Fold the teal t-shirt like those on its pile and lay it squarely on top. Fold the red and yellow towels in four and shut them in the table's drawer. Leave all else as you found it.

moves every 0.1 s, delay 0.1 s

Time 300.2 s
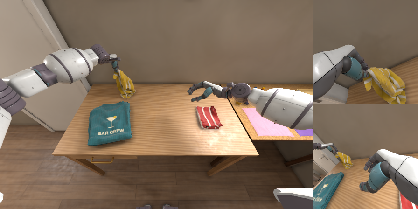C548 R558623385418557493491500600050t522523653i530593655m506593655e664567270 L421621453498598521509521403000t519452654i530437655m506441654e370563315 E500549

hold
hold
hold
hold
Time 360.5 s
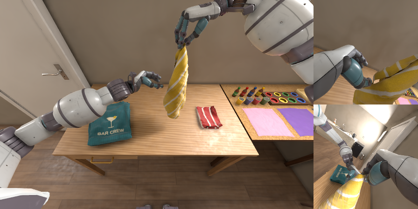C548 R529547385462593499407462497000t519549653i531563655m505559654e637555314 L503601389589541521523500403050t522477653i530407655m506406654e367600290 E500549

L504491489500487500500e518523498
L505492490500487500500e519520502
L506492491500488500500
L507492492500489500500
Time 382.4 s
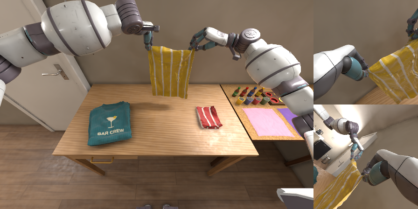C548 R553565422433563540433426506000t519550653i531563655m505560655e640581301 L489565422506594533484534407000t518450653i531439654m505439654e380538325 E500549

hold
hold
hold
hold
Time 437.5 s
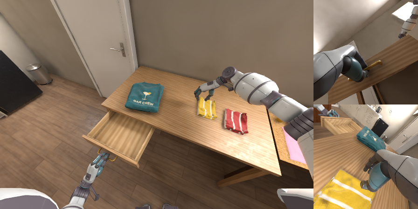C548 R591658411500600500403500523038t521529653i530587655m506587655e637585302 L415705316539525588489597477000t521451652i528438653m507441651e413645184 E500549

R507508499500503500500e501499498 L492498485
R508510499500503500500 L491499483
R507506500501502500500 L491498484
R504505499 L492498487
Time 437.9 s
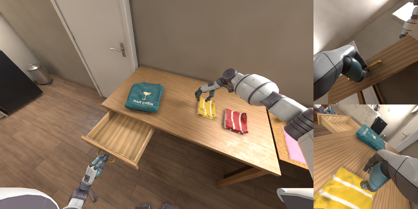C548 R594661412500600500404500527038t521529653i530587655m506587655e637585302 L413705314539526588490597477000t521451652i528438653m507441651e412645183 E500549

R501502499500501500500 L494498490
R500498499
hold
R500499498
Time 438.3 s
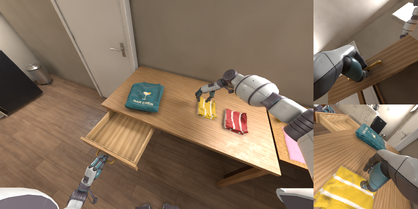C548 R595662412500600500404500528038t521529653i530587655m506587655e637585301 L413705312539526588490597477000t521451652i528438653m507441651e412644182 E500549

R500503498
R500506497 L496498494
R500510496 L496498495
R500511495500501500500 L497498496
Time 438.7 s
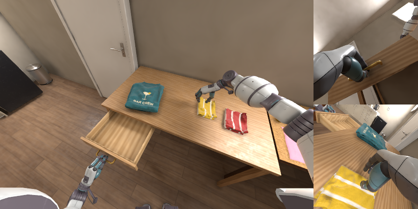C548 R595664411500600500404500528038t521529653i530587655m506587655e637586301 L413705312539526588490597477000t521451652i528438653m507441651e412644182 E500549

R500513495 L497498497
R501512495 L498498498
R501511496
R500509496500501500500 L498498499m500503499
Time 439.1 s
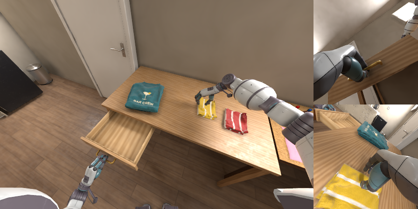C548 R595669410500600500404500529038t521529653i530587655m506587655e637588300 L413705313539526588490597477000t521451652i528438653m507441651e412644183 E500549

R500506498
R500502499
hold
hold
hold
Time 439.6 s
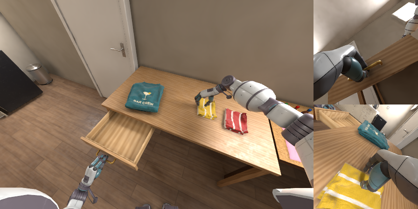C548 R595671409500600500404500529038t521529653i530587655m506587655e637589300 L413705313539526588490597477000t521451652i528438653m507441651e412644183 E500549

hold
R501501500
R501502500
hold
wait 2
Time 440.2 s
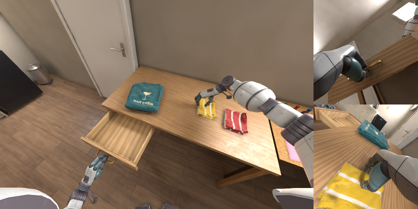C548 R595671409500600500404500529038t521529653i530587655m506587655e636590300 L413705313539526588490597477000t521451652i528438653m507441651e412644183 E500549

R499502500
R499504501
R499507501
R499507501
R499509501
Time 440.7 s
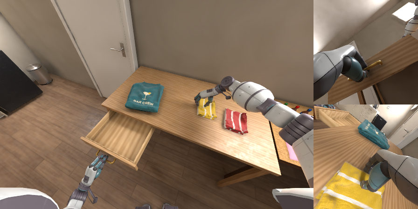C548 R595673410500600500404500529038t521529653i530587655m506587655e635590300 L413705313539526588490597477000t521451652i528438653m507441651e412644183 E500549

R499509501
R499509501
R499508501
R499507501
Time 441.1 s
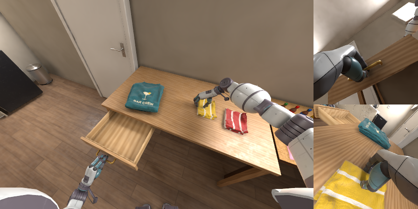C548 R594677411500600500404500529038t521529653i530587655m506587655e633592301 L413705313539526588490597477000t521451652i528438653m507441651e412644183 E500549

R499506500
hold
hold
R501506499t500502500i500498500m500498500
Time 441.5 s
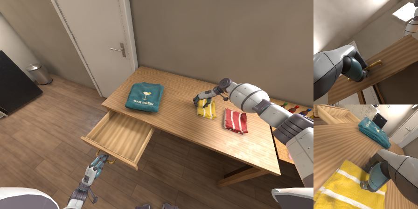C548 R594677411501600500404501530039t522528653i530587655m506587655e633593302 L413705313539526588490597477000t521451652i528438653m507441651e412645183 E500549

R502505499t500505500i500494500m500495500
R503505499m500495500
R503506499i500494500m500494500
R503506499t499504500i500494500m500494500
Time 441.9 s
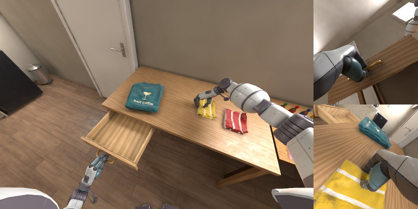C548 R595677411501600500404501530032t522531653i530582655m506583655e633592302 L413705313539526588490597476000t521451652i528438653m507441651e412644183 E500549

R503506499t499504500i500494500m500494500
R503506498i500493499m500494499e502499499
R503506498t499504500i500492499m500494499
R503506499t500499500m500494499
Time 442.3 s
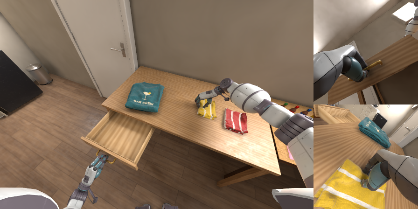C548 R596677411501600500405501530022t522534653i530576655m506576655e633592302 L413705313539526588490597476000t521451652i528438653m507441651e412644183 E500549

R502505499i500494500m500495500
R503505499i500494499m500495500
Ri500493500m500495500
R504506498i500492499m500494499
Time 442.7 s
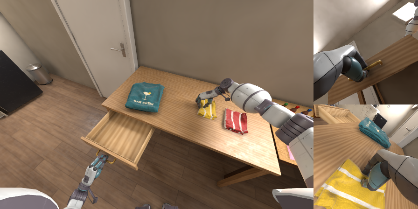C548 R596677410500600500404500529018t522534653i530572655m506571655e634592302 L413705313539526588490597476000t521451652i528438653m507441651e412644183 E500549

R504506498i500492499m500494499
R504506498i500490498m500494499
Ri500493499m500494500
R503506498i500496498m500493499
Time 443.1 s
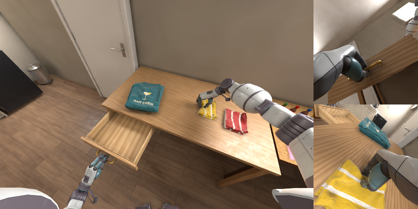C548 R597677410500600500404500529015t522532653i530568656m505567655e634592302 L413705313539526588490597477000t521451652i528438653m507441651e412644183 E500549

Rt500506499i500492497m501497498
Rt501518497i499487495m501495497
Rt502527492i499481492m501492495
Rt503530490i498480491m501490495
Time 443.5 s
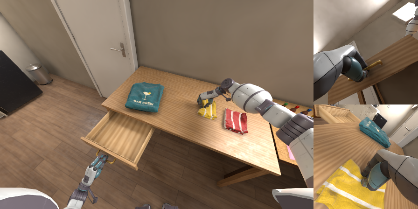C548 R597677410500600500404500529007t522536652i530562654m506564654e634591301 L413705313539526588490597477000t521451652i528438653m507441651e412644183 E500549

Rt503528490i497480491m501491495
Ri493483492m501490495
Rt503529490i496481491
R501503499i498480491m500490496
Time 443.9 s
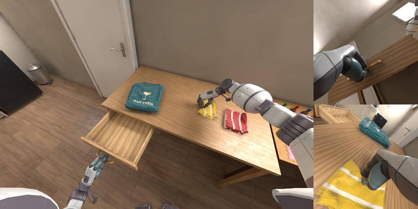C548 R597677410500600500404500529002t521539652i530560654m507562653e634592301 L413705313539526588490597477000t521451652i528438653m507441651e412644183 E500549

R502498499
R504492498t504530490m500489495
R505486498
R506480497t504531489
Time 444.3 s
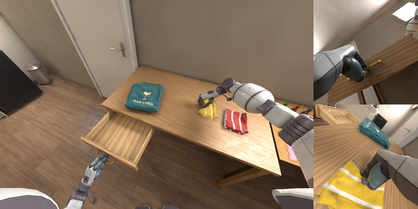C548 R598675409500600500404500529001t521539653i530559654m507560654e635591300 L413705313539526588490597476000t521451652i528438653m507441651e412644182 E500549

R506478496
R507477496t504531489
R508476495
R508474495
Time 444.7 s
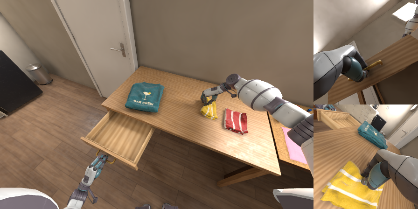C548 R600667408500600500404500529001t521539653i530559654m507561654e640587298 L413705313539526588490597477000t521451652i528439653m507441651e412644183 E500549

R508473494e513485493
R507473494
R505474494
R501476493
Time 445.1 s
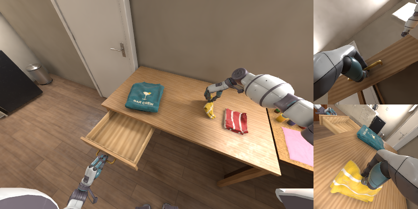C548 R604654406500600500404500529001t521539653i530559654m507561654e645582295 L413705313539526588490597477000t521451652i528439653m507441651e412644183 E500549

R499477492
R497479491
R495481491
R494483491
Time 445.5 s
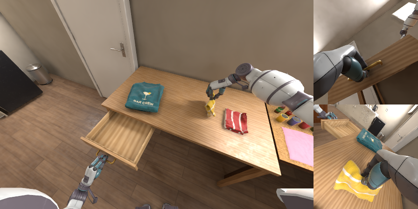C548 R603645403500600500404500529001t521539653i530559654m507561654e649578292 L413705313539526588490597477000t521451652i528439653m507441651e412644183 E500549

R493485492
R495489494
R497495496
hold
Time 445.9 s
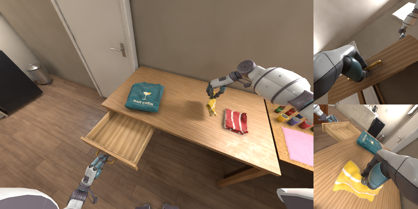C548 R601639400500600500404500529001t521539653i530559654m507561654e651575289 L413705313539526588490597477000t521451652i528439653m507441651e412644183 E500549

hold
R500500500
hold
hold
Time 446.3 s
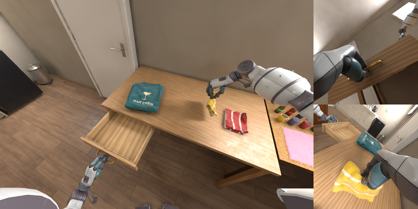C548 R600639400500600500404500529001t521539653i530559654m507561654e651575289 L413705313539526588490597477000t521451652i528439653m507441651e412644183 E500549

R500499500
hold
hold
hold
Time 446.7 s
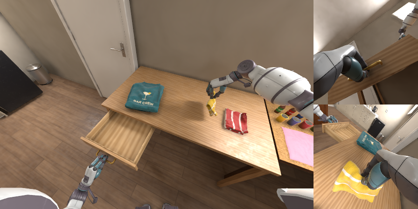C548 R600639400500600500404500529001t521539653i530559654m507561654e651575289 L413705313539526588490597477000t521451652i528439653m507441651e412644183 E500549

hold
hold
hold
hold
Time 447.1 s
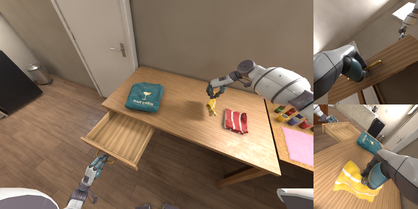C548 R600639400500600500404500529001t521539653i530559654m507561654e651575289 L413705313539526588490597477000t521451652i528439653m507441651e412644183 E500549

hold
hold
hold
hold
